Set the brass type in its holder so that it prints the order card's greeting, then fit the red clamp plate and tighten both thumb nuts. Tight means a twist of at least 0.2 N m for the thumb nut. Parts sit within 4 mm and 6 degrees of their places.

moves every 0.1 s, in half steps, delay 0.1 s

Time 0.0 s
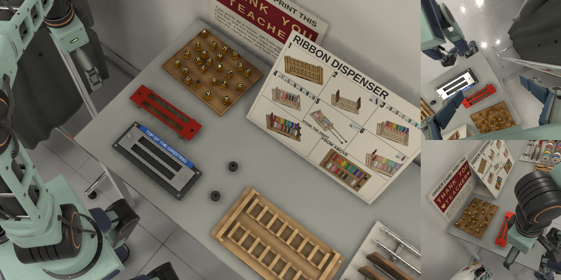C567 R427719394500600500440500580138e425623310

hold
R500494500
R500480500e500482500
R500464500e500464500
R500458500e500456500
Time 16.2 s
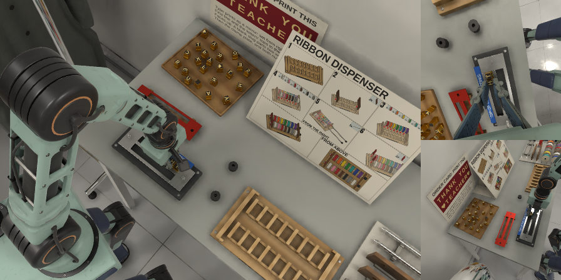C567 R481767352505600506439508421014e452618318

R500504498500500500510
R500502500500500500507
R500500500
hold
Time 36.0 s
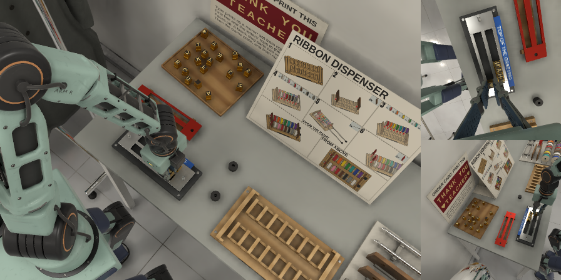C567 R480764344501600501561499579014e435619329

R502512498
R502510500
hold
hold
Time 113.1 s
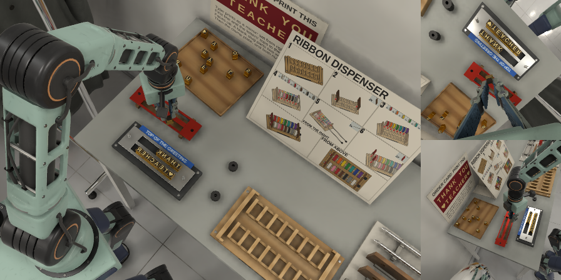C567 R476756380501600502408502460014e445622331

R452518421498426500500
R466532446498450502500
R484536473498474502500
R495528491
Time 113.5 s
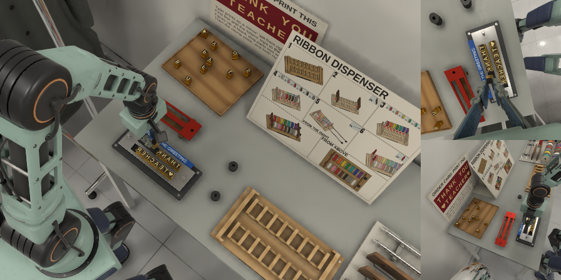C567 R467761364501600501437501422014e443617321

R500514500
R500504500500500500500
R500500500
hold
hold
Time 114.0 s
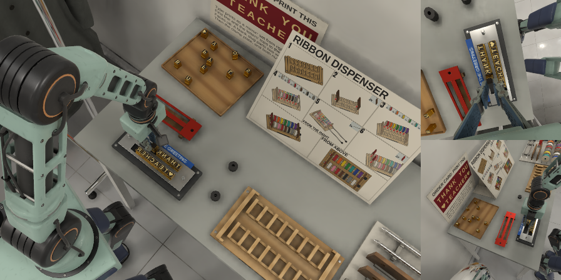C567 R466764364500600501439501421014e445619323

R502504498
R502508498
R502510498
R500510500
R500506500
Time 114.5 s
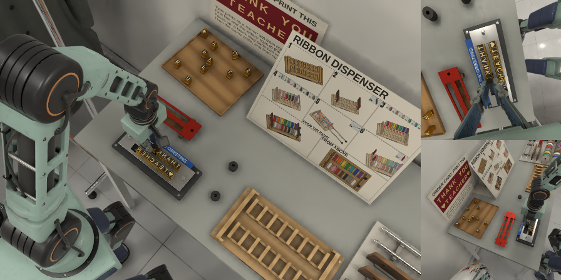C567 R467766364500600501439501421014e446619324

hold
hold
R502504498
R502508498
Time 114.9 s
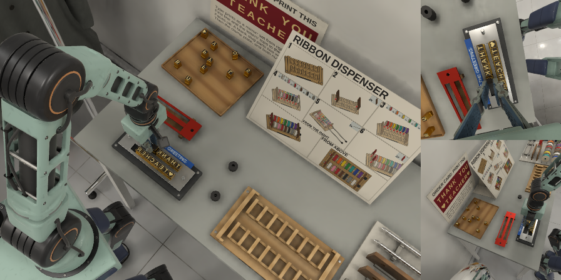C567 R467767364500600501439501421014e447620325

R502508498
R500504498500500500510
R500502498500500500504
R500500500
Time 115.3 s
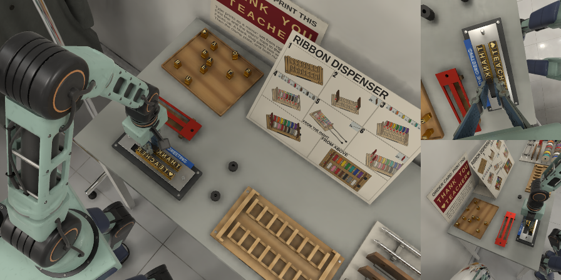C567 R467768363500600501439501421021e448620326

hold
R500494500
R500482500
R503468505
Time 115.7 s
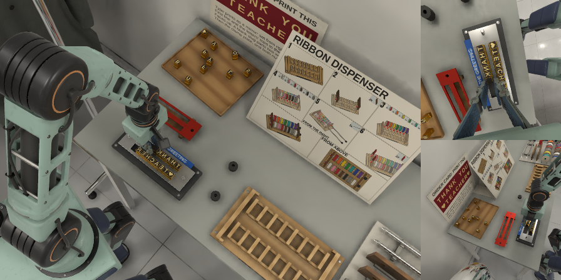C567 R467767363500600501439501421018e447620326

R514464527500498500500
R528470553500496500504
R543484580498496500500
R553496598498494500500
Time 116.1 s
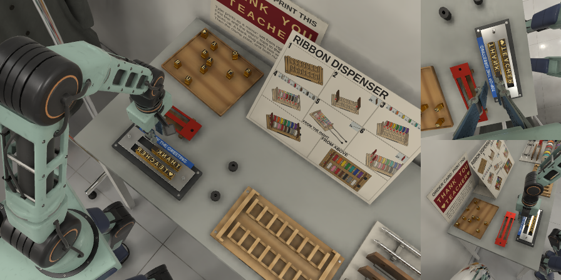C567 R471760371501600501440501420022e446619323

R557500609500492500500e532540566
R559500609502492500500e530544564
R559498609502492498500e533550560
R557500609502492498500
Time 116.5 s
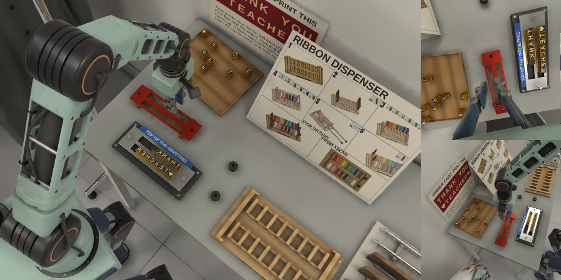C567 R484760394500600500444500417022e453627337

R557500611502492498500
R559500609502494498500
R557500607502494498500
R554500602502492498500
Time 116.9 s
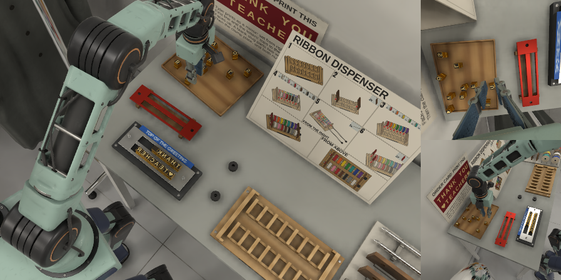C567 R497759418500600500449500414022e462642350

R546508589
R537516571502496498500
R521522542
R508522515
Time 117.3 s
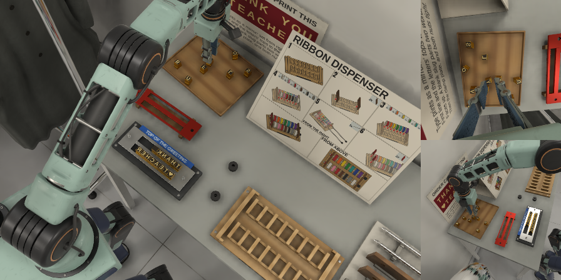C567 R507762435501600500453500412022e468661361

R502512502
R500504500502500500500
hold
hold
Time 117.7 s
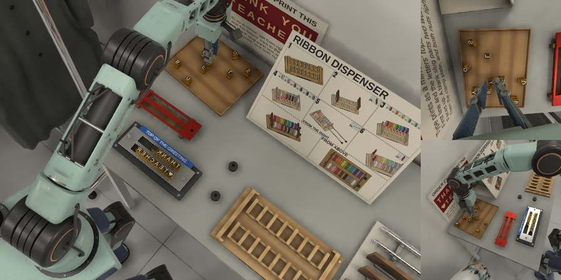C567 R507764436501600500453501412022e468664362

R500506500500500500496
R500512500
R502518500
R500520498
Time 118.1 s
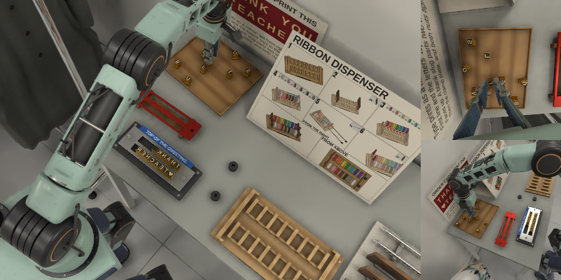C567 R507766436500600500453501412018e469665363

R500520498
R500516500
R500510500
R500506500500500500490
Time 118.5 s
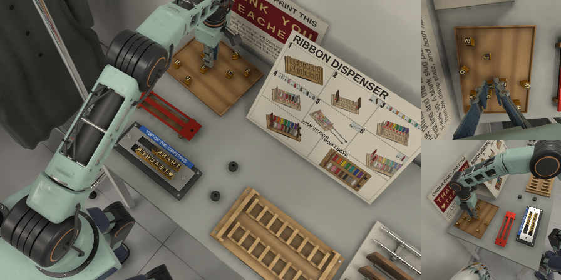C567 R507770436500600500453501412018e469666363

R500502500
hold
hold
R500498500
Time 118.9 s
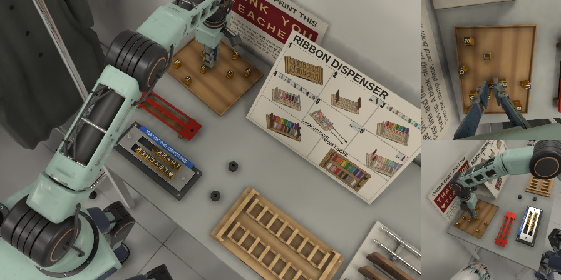C567 R507770436500600500453501412014e469667363

R500482500
R498464498502502500500
R490442484500520500500
R481432466500544500500
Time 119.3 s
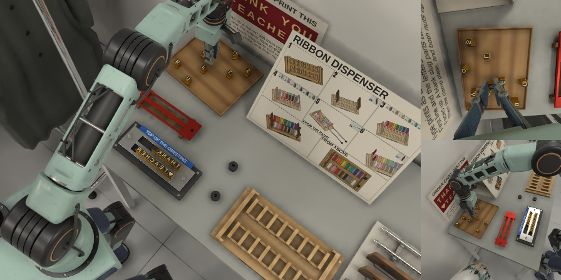C567 R507765435500600501451501413014e469664362

R466452446500574500500e454416470
R455482428498598502500
R453498419498608502500
R453498417498608502500
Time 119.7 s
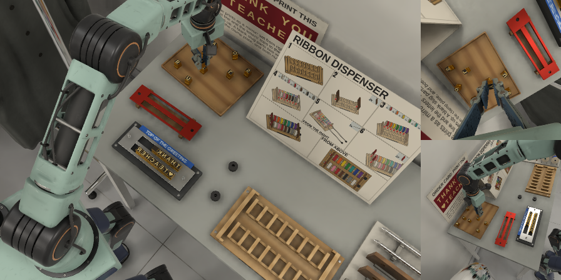C567 R499757423501600501410501457014e460647356

R451498417500610502500
R451498419498610502500
R453498419498610502500
R455498419498608502500
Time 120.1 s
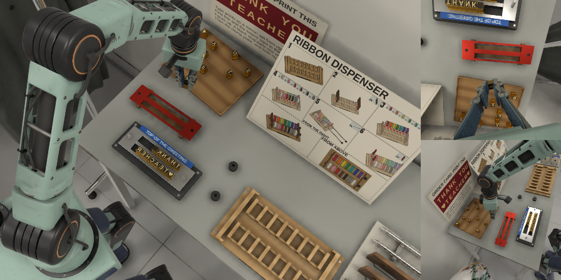C567 R488757405501600502407500537014e448634348

R453498417500610502500e442466468
R451498419500610502500
R451498419498612502500
R453498417498610502500
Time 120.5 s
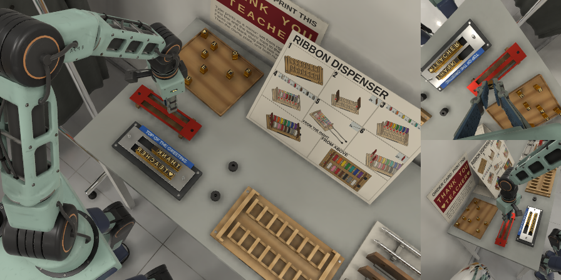C567 R477756387501600502465499594014e436626341

R453500419498608502500
R454504423500604502500
R462518437500586502500
R473534453498564502500
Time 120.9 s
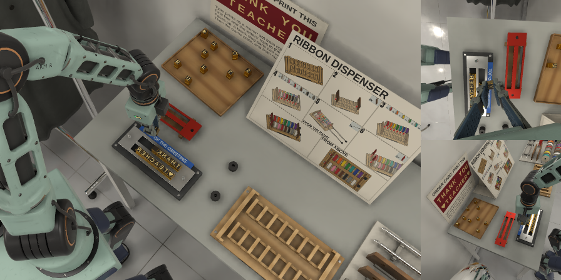C567 R467757370501600502542498591014e427620331

R488536476498536500500
R495528493
R498516498
hold
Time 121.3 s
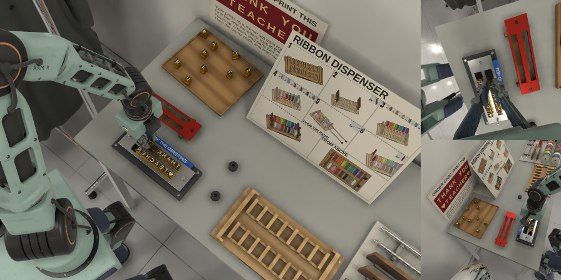C567 R464764365501600501562499579014e425621333

hold
hold
R504502499
R504506499
R502510498
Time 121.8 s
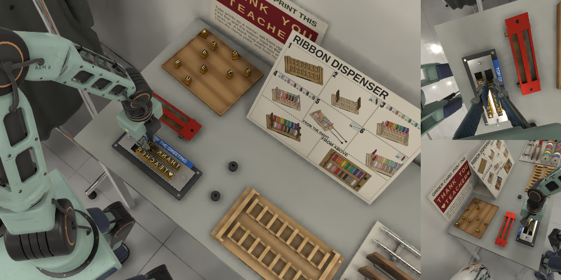C567 R464764365501600501561499579014e426621334

R502510500
R500506500
R500502500
hold
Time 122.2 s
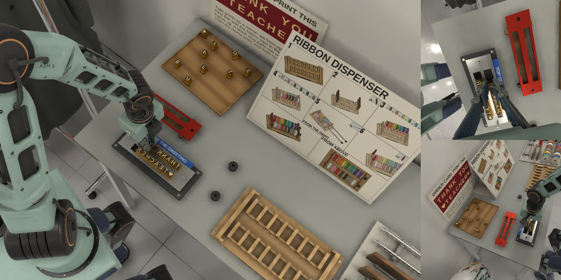C567 R465766365501600501561499579014e427622336

hold
R500504500
R502508498
R502508498
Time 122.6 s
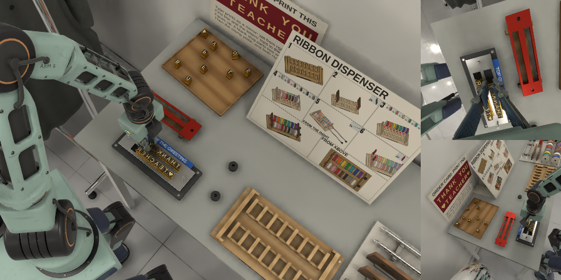C567 R465767365501600501561499579014e427622336

R502504498500500500510
R500502500500500500504
R500500500
hold
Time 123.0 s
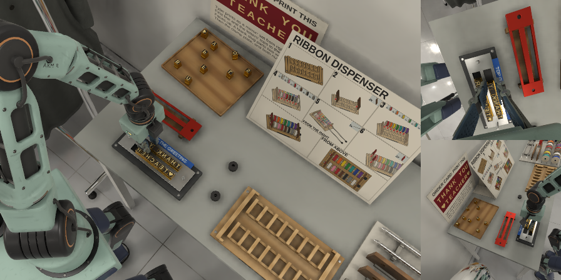C567 R465768365501600501561499579019e428623337

R500494500
R500482500
R503468505
R516466523500494500500
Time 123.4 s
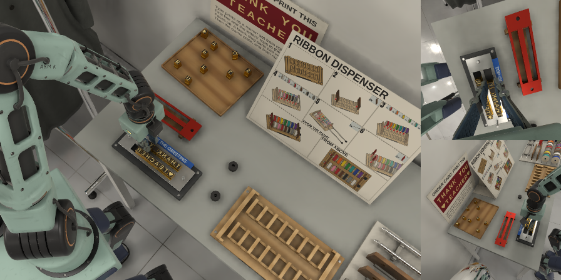C567 R465765365501600501561499579018e427622335

R535470548500486498504e494508513
R553484574498478498500
R565494594499472496500
R571502599501470496500
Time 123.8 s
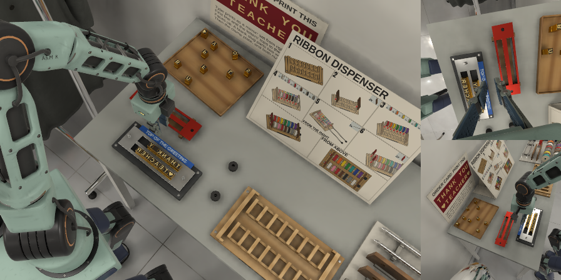C567 R474760377502600501551498586022e427623338

R572500601501470496500
R574500602501470494500
R572500601501470494500
R573500599503470496500
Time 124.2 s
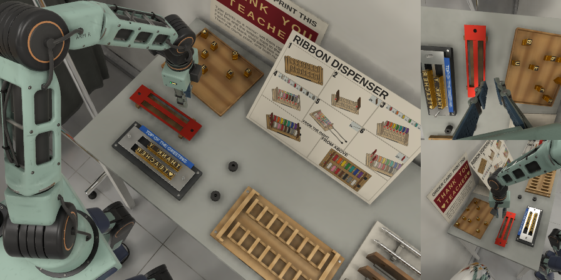C567 R490760399505600500530498595022e434634352

R574498602503468496500
R574500602501468494500
R570500601501470494500
R570500601501470494500
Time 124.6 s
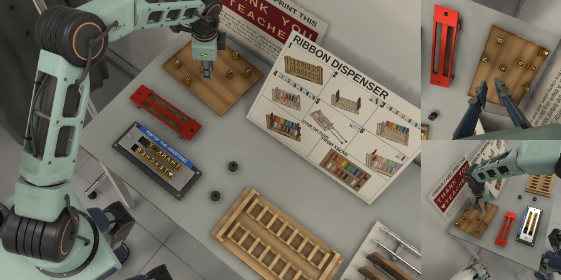C567 R507759421508600501506499600022e445648362

R569502595501472496500
R561508583501476496500
R552516567503480496500
R530522539
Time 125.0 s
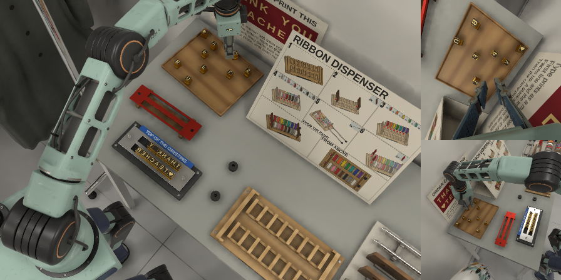C567 R521760439510599501487501599022e459670370

R512524514
R501514504
hold
hold
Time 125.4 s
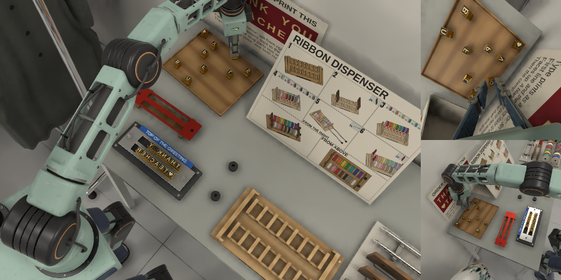C567 R523764442511599502484499599022e465681371

hold
R500512500500498500500
R500526500
R500528500
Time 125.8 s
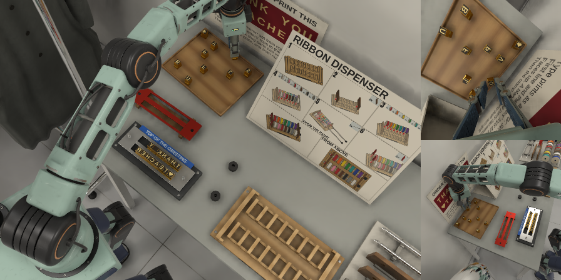C567 R523766443511599503483499599022e464680371

R502520500
R502510500
R502504500500500500486
R500500500
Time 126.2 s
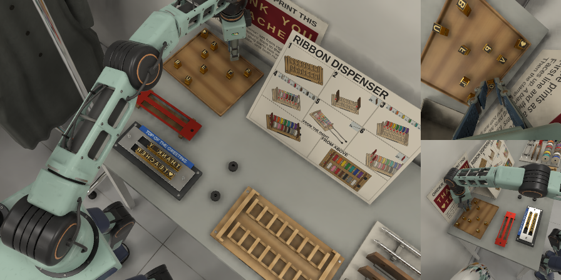C567 R524770443511599503483499599022e465683371

hold
hold
hold
hold
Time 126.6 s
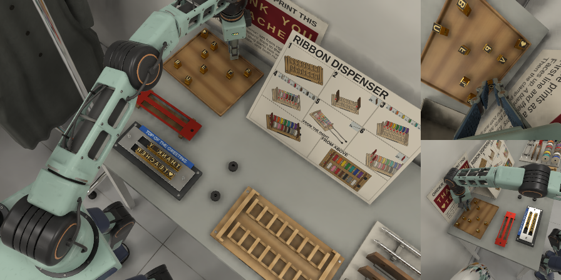C567 R523770443511599503483499599014e465683371

R500498500
R500482500
R496462497500502500500
R485442483500506500500
R469436464500512500500e449408491
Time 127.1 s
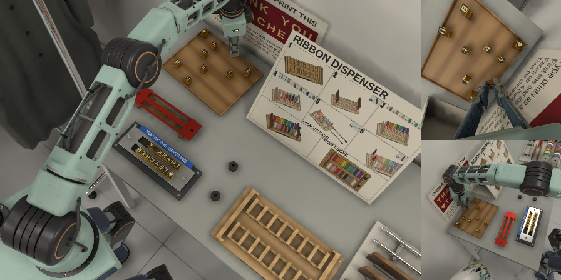C567 R523764442511599503485499599014e464680371

R451454441500518500500
R436482422498524500500
R426496409498528502500
R419498401498530502500
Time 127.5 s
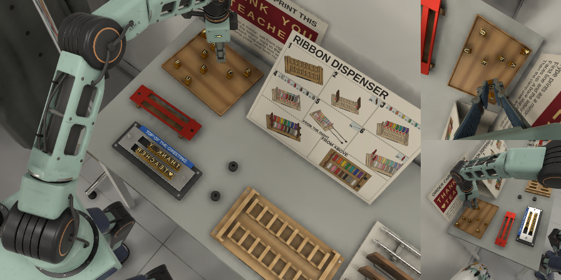C567 R511757428511599502499498600014e450658367

R417498399496532501500
R417500399496532501500
R418500397498532502500
R416500397498532502500
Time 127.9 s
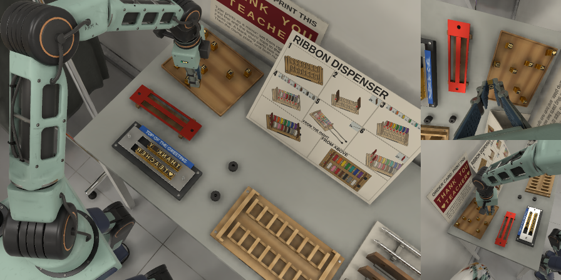C567 R493756407511599500523498597014e435640358

R417500399496532501500e442454448
R419500401496532501500e442458446
R421498404498532502500
R423500404498532500500
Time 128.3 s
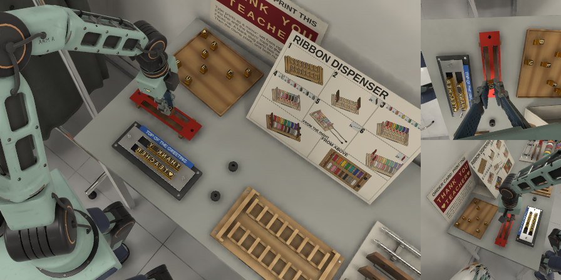C567 R475756385510599498545498589014e422628345

R431514416496526499500
R448530437496520499500
R472536463498512502500
R488532486
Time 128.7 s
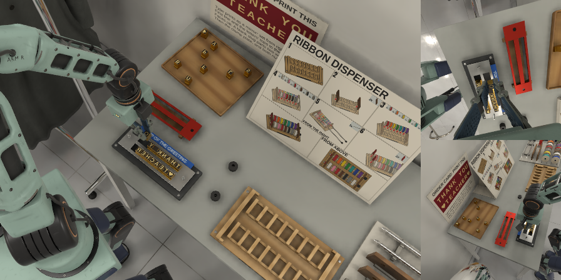C567 R461761369509599495560498580014e415622334

R498520498498502500500
hold
R500500500500500500500
hold
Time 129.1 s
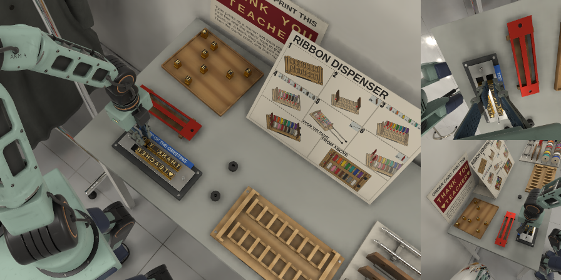C567 R460764368509599494562499579014e415624338

hold
R502502500
R505506497500498500500
R505510497
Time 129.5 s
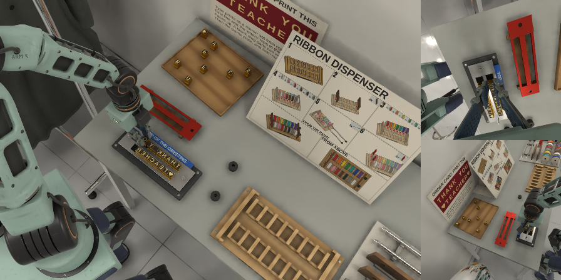C567 R461764368509599494561499579014e416624338

R502510498
R500506500
hold
hold
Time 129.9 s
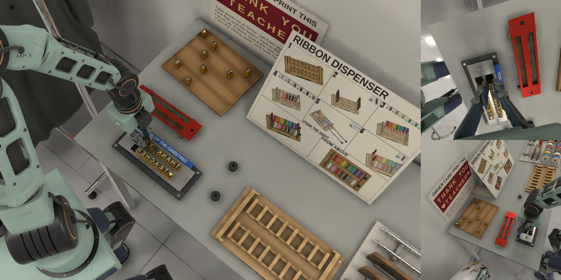C567 R461766368509599494561499579014e416625339

R500506500
R502510500
hold
R502502498500500500510
R500502498500500500504
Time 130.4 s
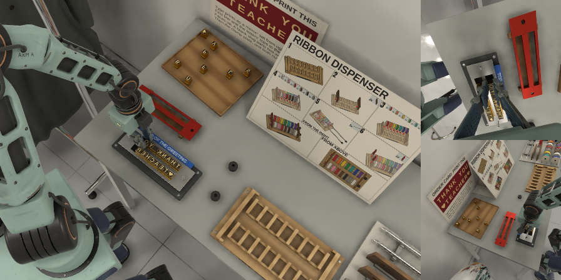C567 R461768368509599494561499579014e417626340

hold
hold
R500500500
hold
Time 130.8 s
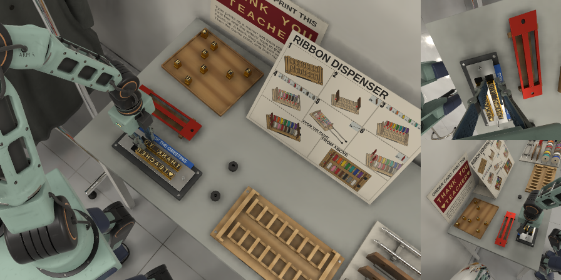C567 R462768368509599494561499579024e417626340

hold
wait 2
R500498500
R500494500
R500480500
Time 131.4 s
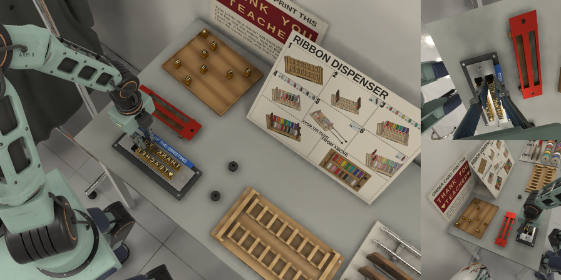C567 R462768368509599494561499579018e417626340

R503466505
R513466529502500502500
R529472560502498502504
R544484588501496504500
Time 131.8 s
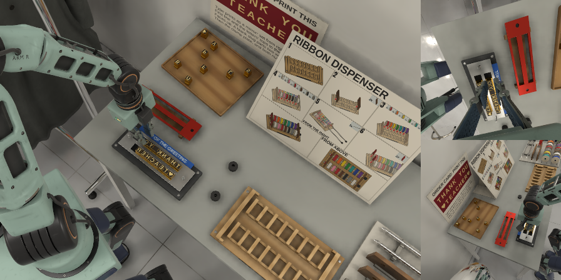C567 R463762370508600495561499580018e417623337

R551494606503494505500
R558500613505494505500
R558500613505494507500
R556498613505494507500e540556561
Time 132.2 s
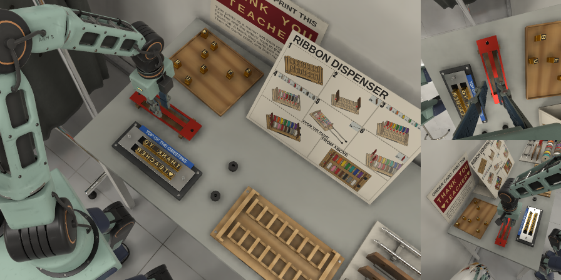C567 R474759392505600497558500582022e423631349

R553500608505494505500
R547506595506494503500
R538514575506496503500
R523522544
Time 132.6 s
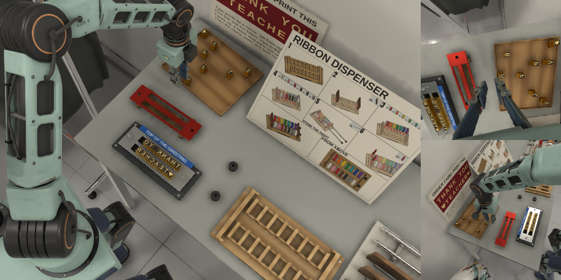C567 R486759414501600499554500584022e432644361

R508524515
R500516502
hold
hold
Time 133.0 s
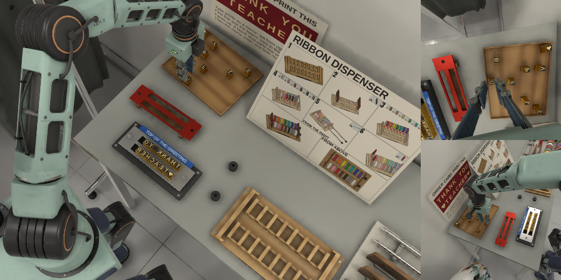C567 R489764420501600500553500585022e436650365

hold
R500514500
R500530502
R502532500
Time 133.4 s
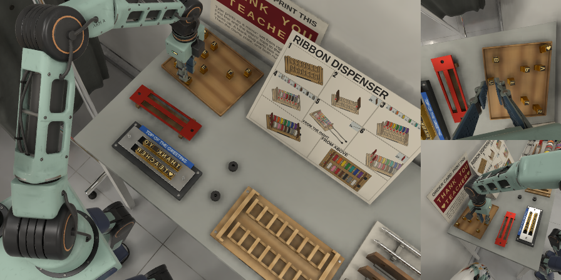C567 R489765420501600501553499585022e436650365

R502522500
R500510500
R498504500500498500486
hold
